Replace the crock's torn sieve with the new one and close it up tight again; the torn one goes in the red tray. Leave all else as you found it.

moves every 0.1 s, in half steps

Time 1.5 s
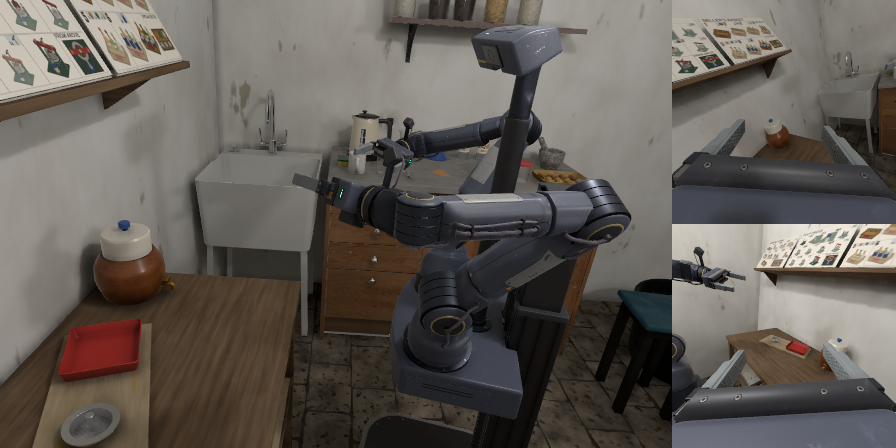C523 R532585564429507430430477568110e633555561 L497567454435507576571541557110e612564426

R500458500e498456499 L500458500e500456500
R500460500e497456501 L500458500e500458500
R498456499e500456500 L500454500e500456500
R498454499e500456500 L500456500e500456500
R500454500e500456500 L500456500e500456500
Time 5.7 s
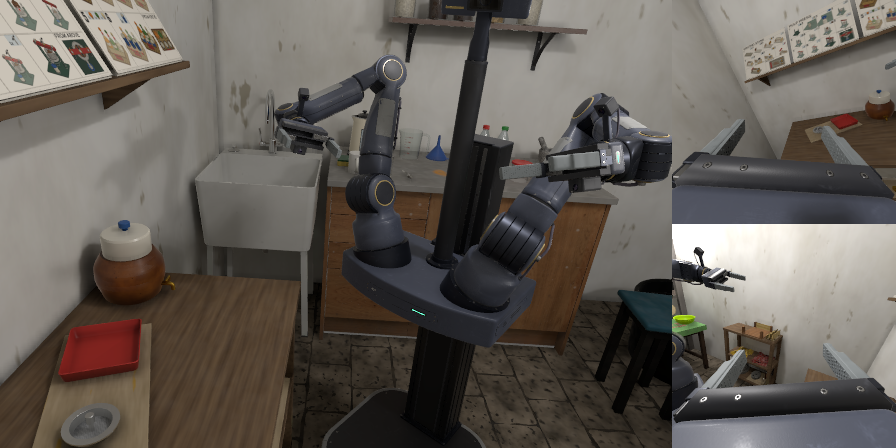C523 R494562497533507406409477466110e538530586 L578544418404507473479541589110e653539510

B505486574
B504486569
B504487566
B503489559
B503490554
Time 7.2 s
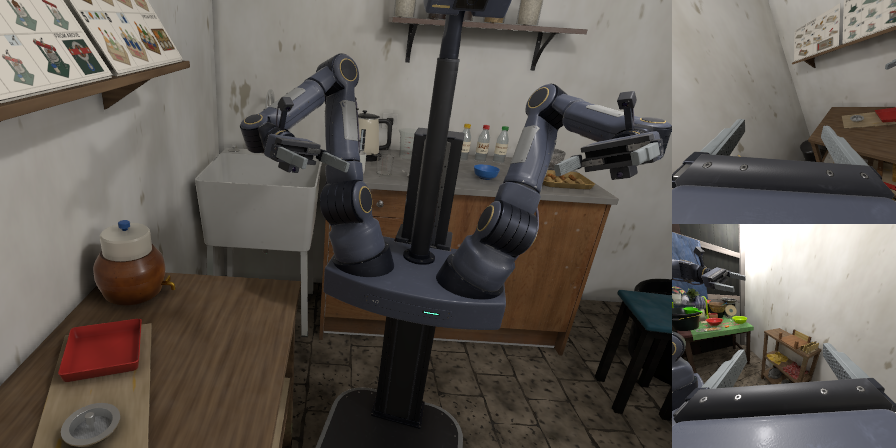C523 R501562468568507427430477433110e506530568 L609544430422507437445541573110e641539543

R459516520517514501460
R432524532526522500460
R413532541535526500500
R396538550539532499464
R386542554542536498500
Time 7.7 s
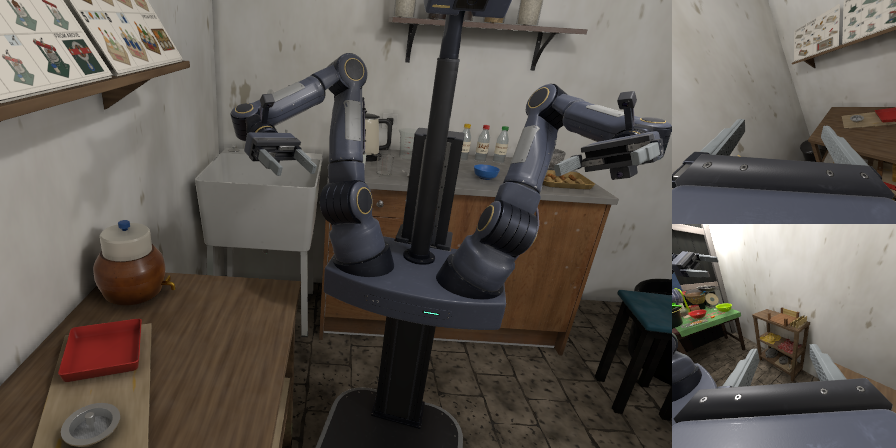C523 R483569477553526419418492444066e512529567 L609544430422507437445541573110e641539543

R382542559543540496500
R381544560543542496500
R378544561541544496500
R378544561539546495500
R380542562535546493500
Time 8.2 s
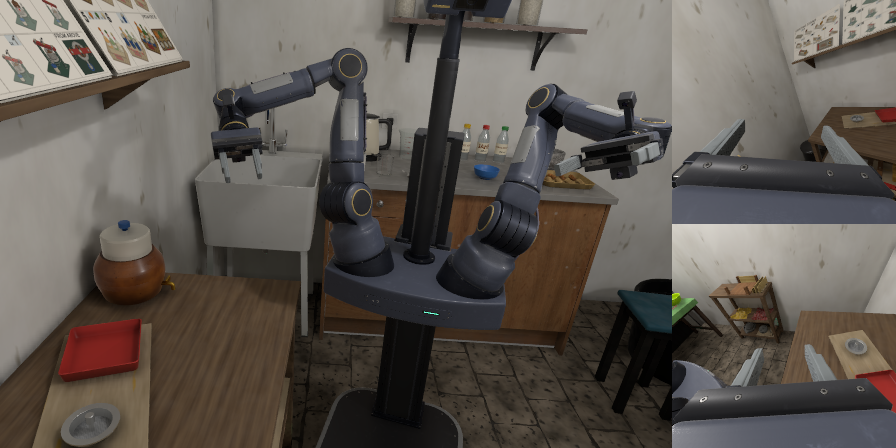C523 R456578491527551418404509474059e511525558 L609544430422507437445541573110e641539543

R378542563535548495500
R380540562532548496500
R382540563530550495500
R381540565528552496500
R381540565526552496500
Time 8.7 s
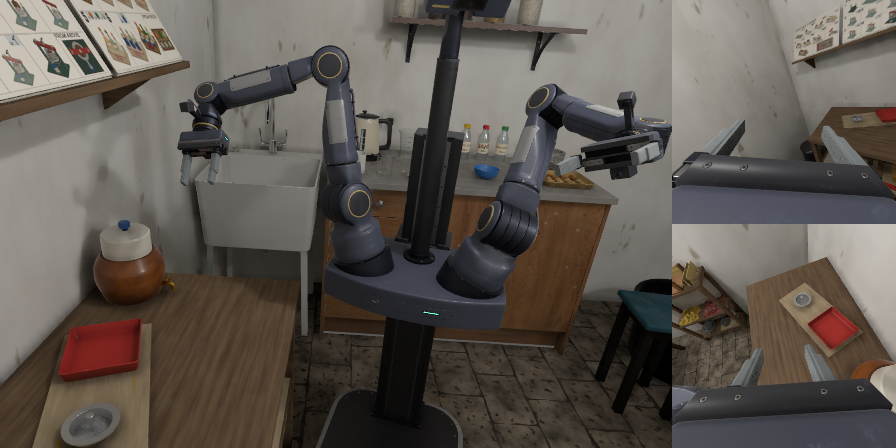C523 R423590509495573432404516524059e500523547 L609544430422507437445541573110e641539543

R381538567525552498500
R379538566522554499500
R381538567520554500500
R382538567519554501500
R382536567516554503500
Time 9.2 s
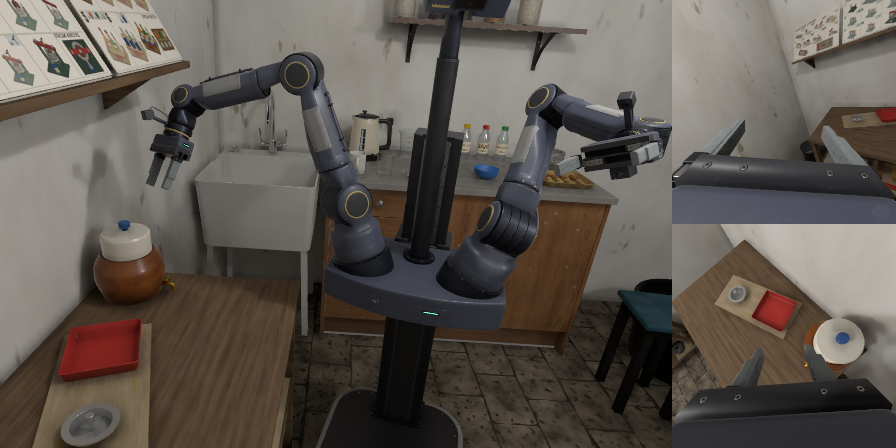C523 R396599525473584453423511563059e482527535 L609544430422507437445541573110e641539543

R385536566516554504500
R399544555513548505500
R417552541510540507500
R445558522507524505500
R469556506
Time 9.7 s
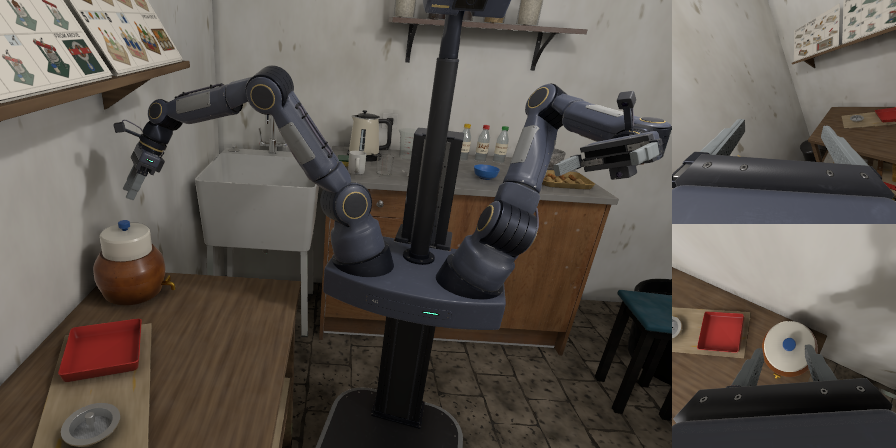C523 R370612539456587478455500589059e465536527 L609544430422507437445541573110e641539543

R486542498
R494528498
R499512497
hold
hold
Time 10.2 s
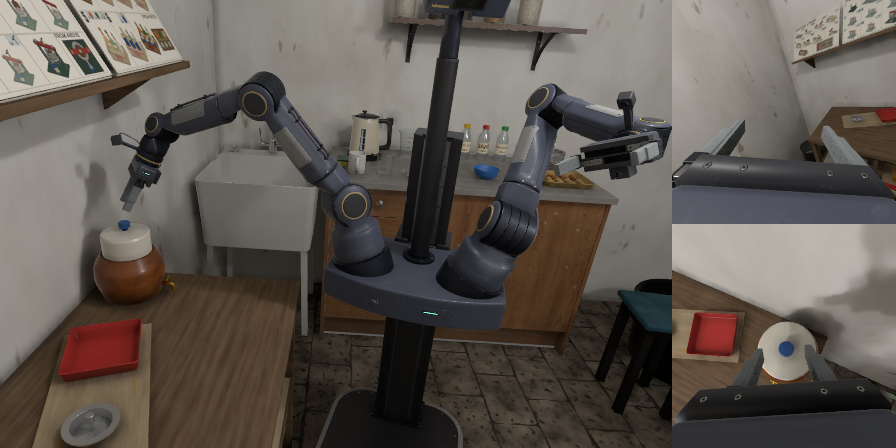C523 R367618539456587478455500589059e462539526 L609544430422507437445541573110e641539543

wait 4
R503498499
hold
hold
hold
R493518497
R483540495498500499500
R480562496
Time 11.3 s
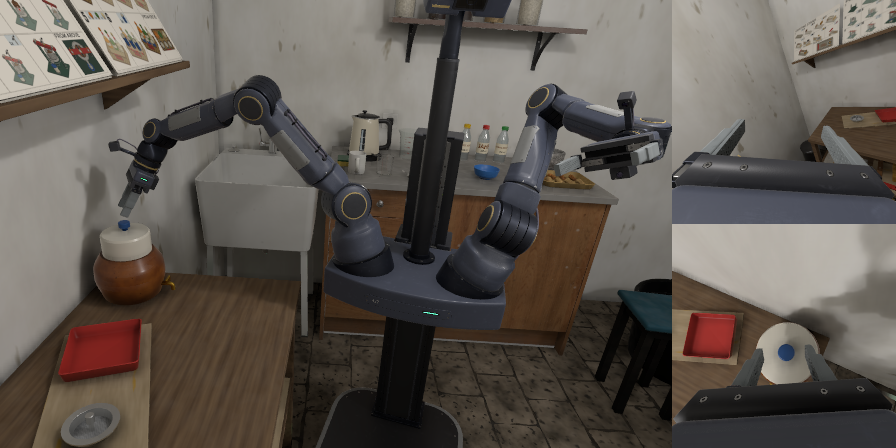C523 R365624538456587478455500590059e459542525 L609544430422507437445541573110e641539543

R486564496
R496554498
R501536498
R504516502
hold
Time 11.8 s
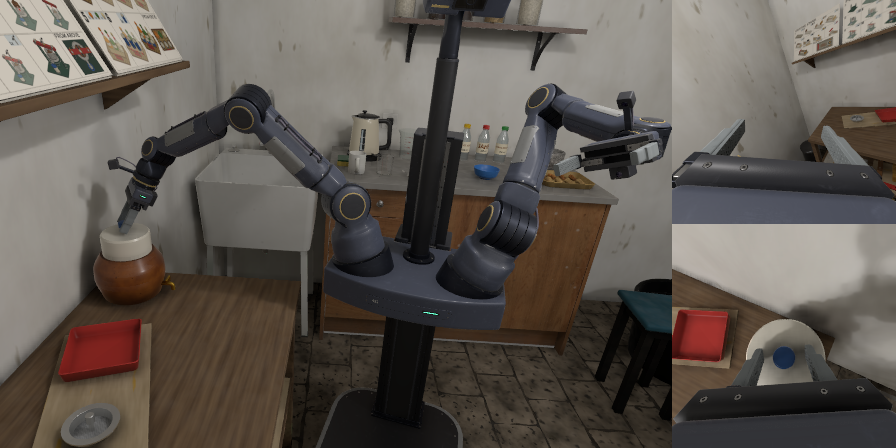C523 R364634538456587478455500589059e454547525 L609544430422507437445541573110e641539543

R503498499
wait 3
R502498501500500500460
R502498501500500500460
R502498501500500500460
R500498500500500500460
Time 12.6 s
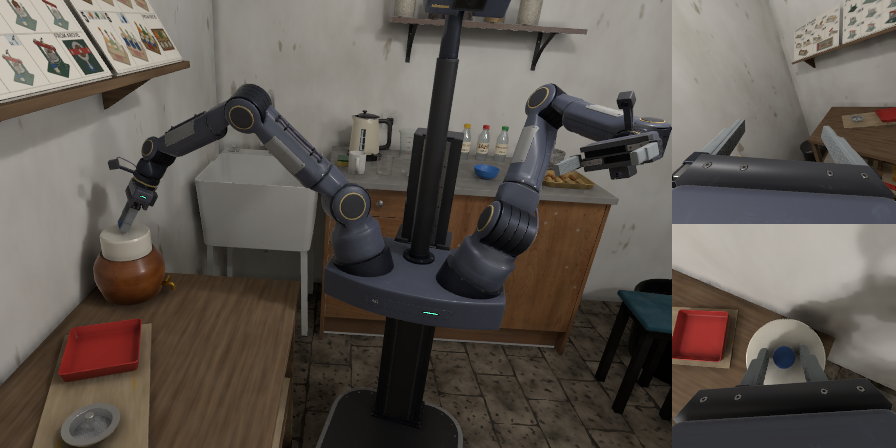C523 R364634538456587478455500589037e454547525 L609544430422507437445541573110e641539543

R501498498499500502463
R503498499
R503498499500500500500
hold
hold
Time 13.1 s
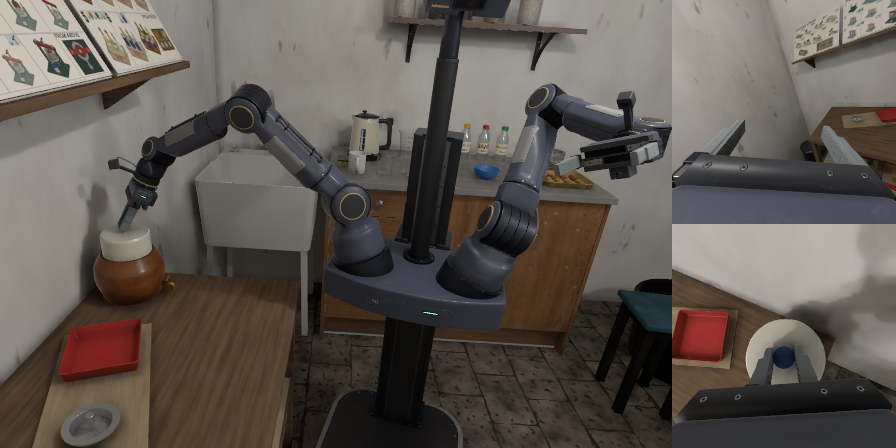C523 R364634538456587477455500589029e454547525 L609544430422507437445541573110e641539543

R502498501
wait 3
R502480501
R502458501
R501426498
R509410493
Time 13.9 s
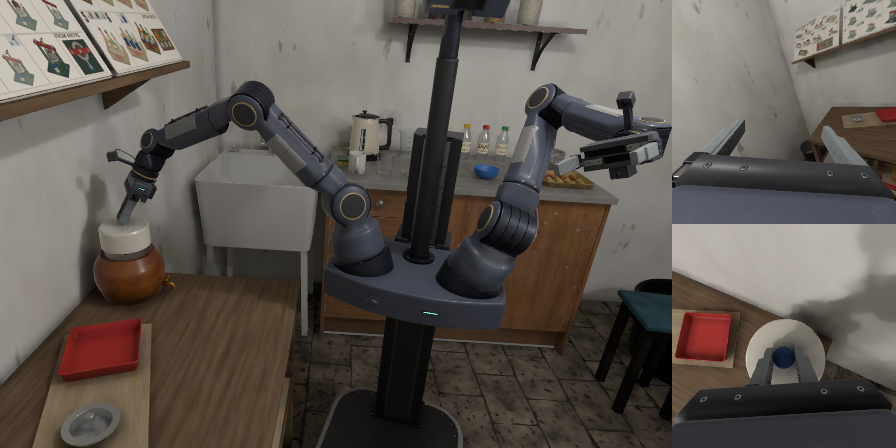C523 R364627538456587478455501589029e457544525 L609544430422507437445541573110e641539543

R535420465500494500500
R563448433500488500500
R584476405500484500500
R590498399500482500500
R595508393500480500500
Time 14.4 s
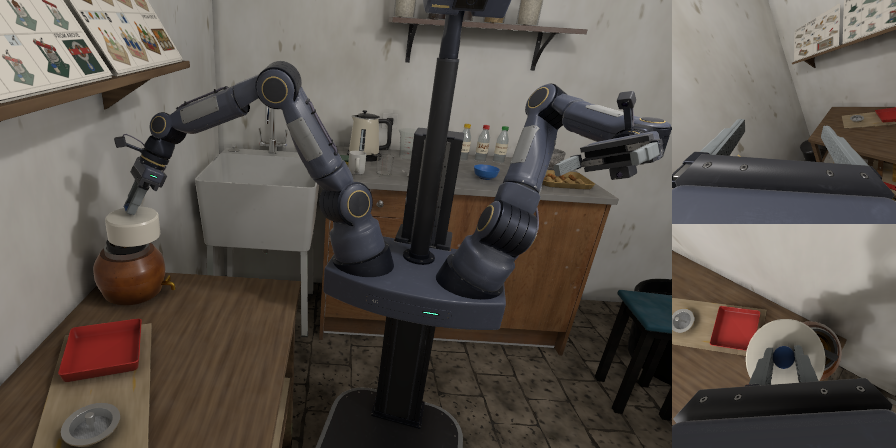C523 R376615523457587474448500586029e473531527 L609544430423507437445541573110e641539543

R597510393498480499500
R593510398498482499500
R593512398500482500500
R593512398500480500500
R592518400498480499500
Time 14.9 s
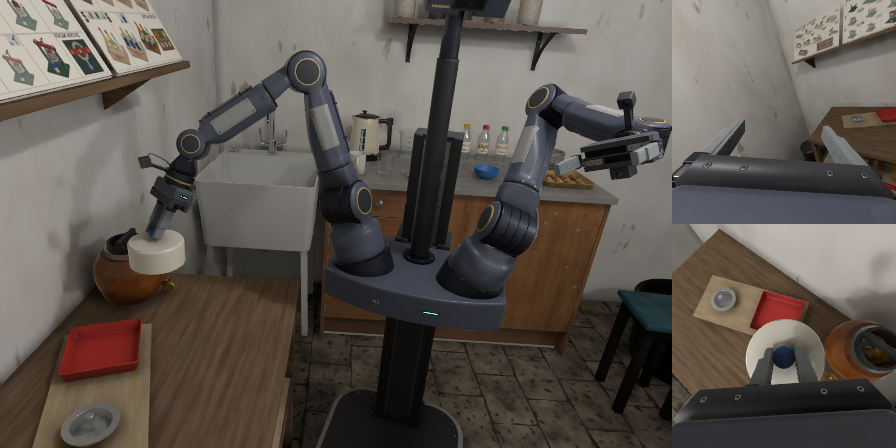C523 R400619497462587468435500576029e486525536 L609544430422507437445541573110e641539543

R589536403499480497500
R581558411501478498500
R566586426500476500500
R549604445500476500500
R529606473500480500500
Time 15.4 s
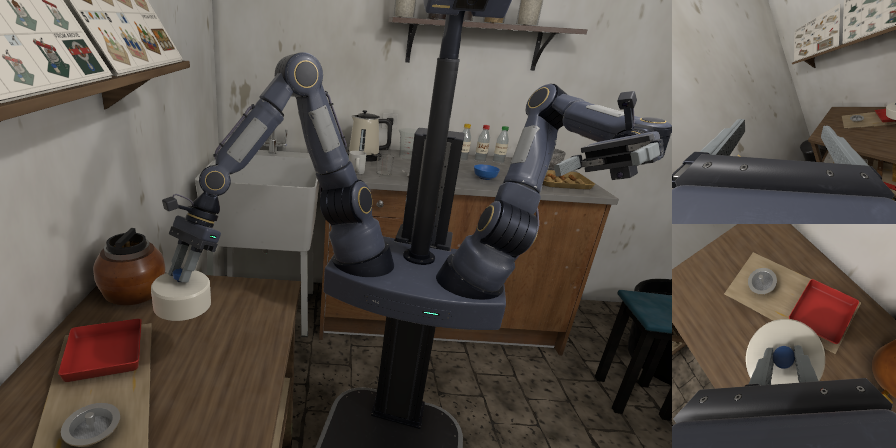C523 R422637473470587460420500560029e481527527 L609544430422507437445541573110e641539543

R512596492500486500500
R504590502500488500500
R502584501500488500500
R502578501498488499500
R499558502498492499500
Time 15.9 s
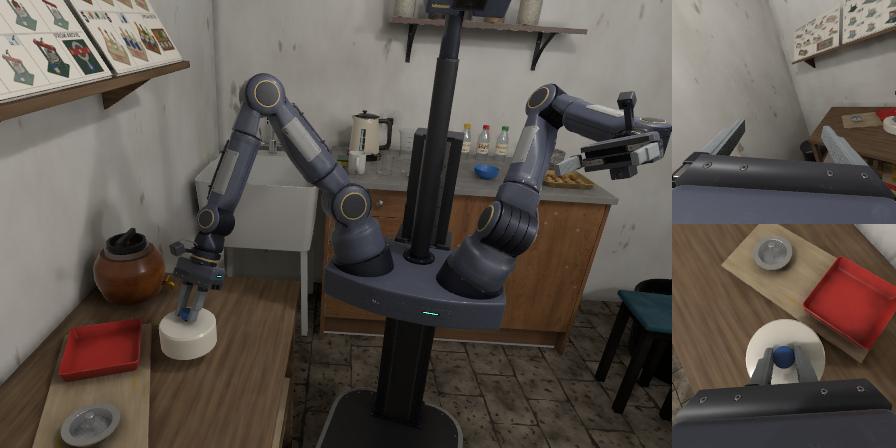C523 R424660471476587457413500550029e459541528 L609544430422507437445541573110e641539543

R499540502
R503530499
R502520501
R502510501
hold
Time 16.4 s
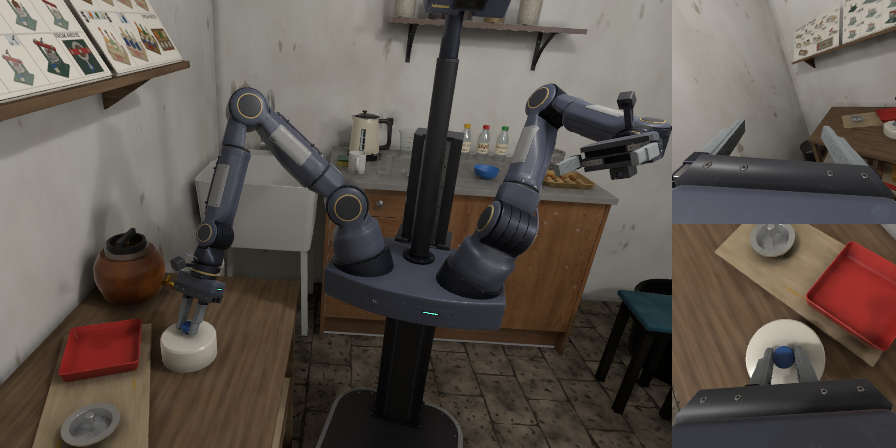C523 R423668471477587456412501548029e451549534 L609544430422507437445541573110e641539543

hold
hold
hold
R502498501
R502500501
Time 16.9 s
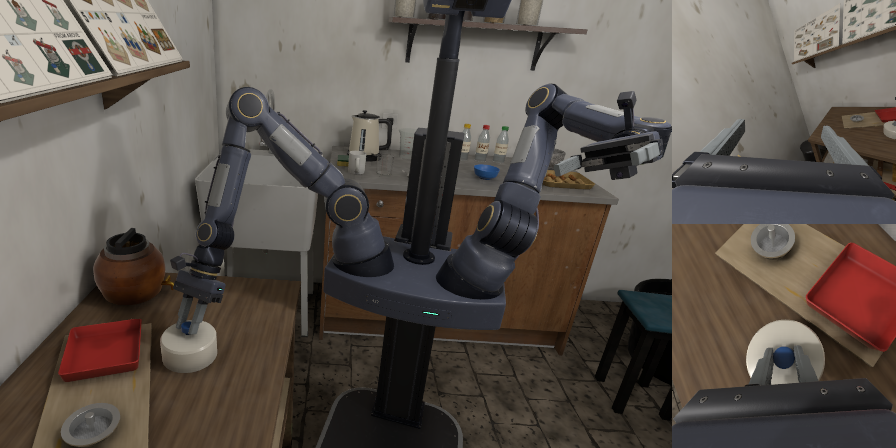C523 R423667471476587456412501548029e452549534 L609544430422507437445541573110e641539543

hold
hold
R502504501500500500521
hold
hold
hold
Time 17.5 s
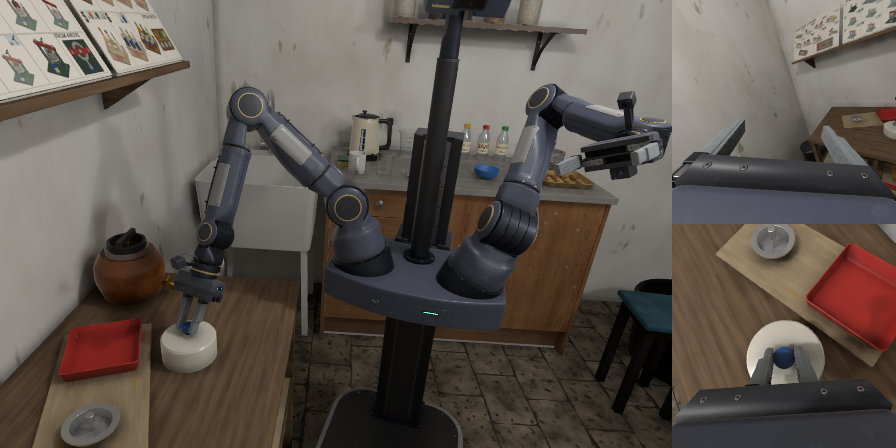C523 R423667471476587456412501548029e452549534 L609544430422507437445541573110e641539543

hold
hold
R500496500
R502478501
R502458501502498501500
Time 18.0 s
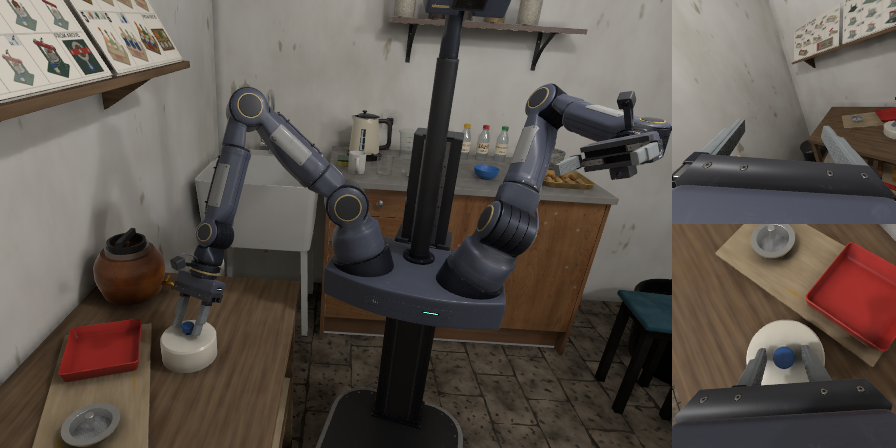C523 R423667471476587456412501548050e453548533 L609544430422507437445541573110e641539543

R498436504
R495422507502496501500e581432458
R486414518506494500490e581438478
R464412543516488498500e569454497
R441422573523484497500
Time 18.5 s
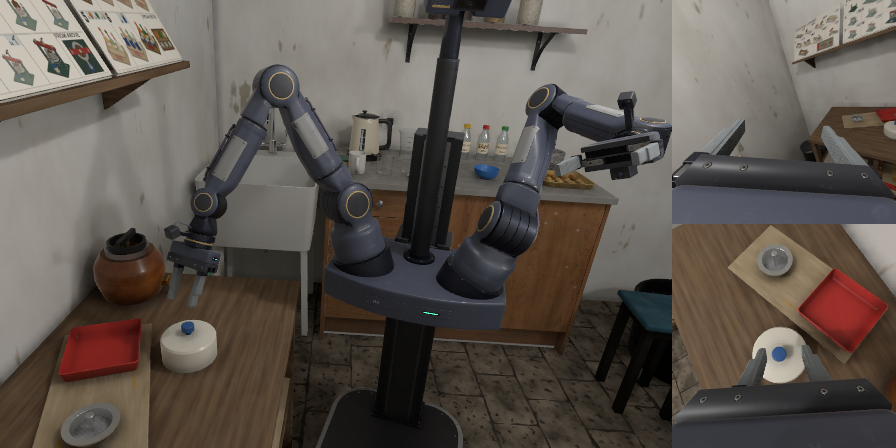C523 R421649473478588458410499545050e471533526 L609544429422507437445541573110e641539543

R423448594526482496500
R415468603528480495500
R410478605529476493500
R411478603529476493500
R412478604527476492500
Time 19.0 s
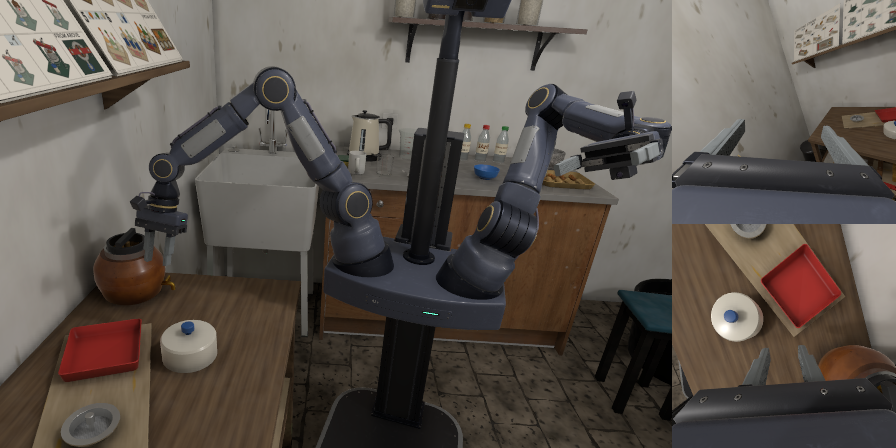C523 R399637500489597479403495524040e468535525 L609544430422507437445541573110e641539543

R411478608527476492500
R412478604523478492500
R413478602520480493500
R419480594516484494500
R426486584510490496500
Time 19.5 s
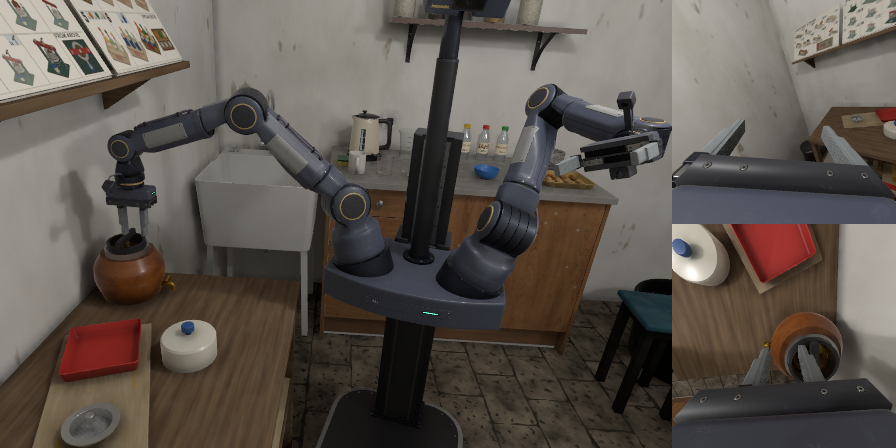C523 R378632524498600496400499506040e451550524 L609544430422507437445541573110e641539543

R438496569505494498500
R455506550
R472512531
R487512514
R496508505502500501500
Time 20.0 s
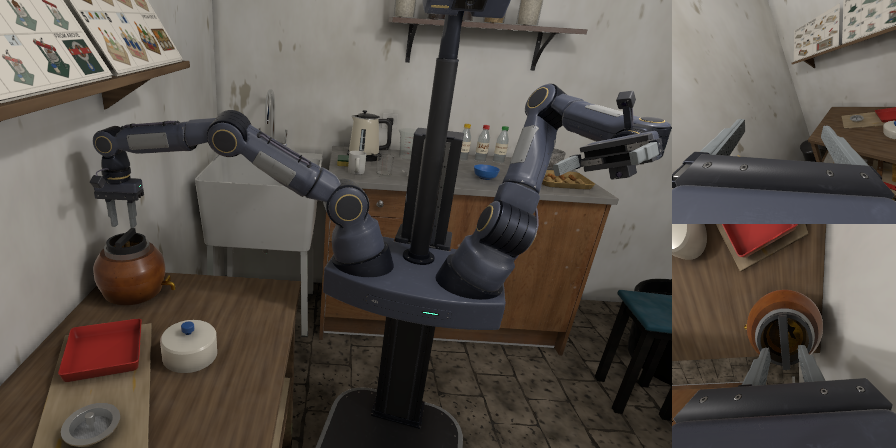C523 R365634538501600499400501502040e442563529 L609544430422507437445541573110e641539543

hold
hold
hold
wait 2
R503520499499502502492
R504542500499506502500
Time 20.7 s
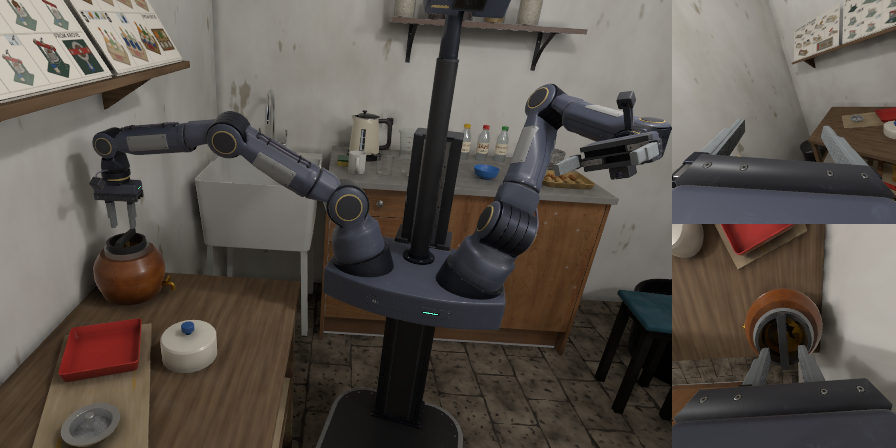C523 R365635539500600500400500503040e442564529 L609544430422507437445541573110e641539543

R504548500
R503536499
R503518499
hold
hold
R502498501500500500468
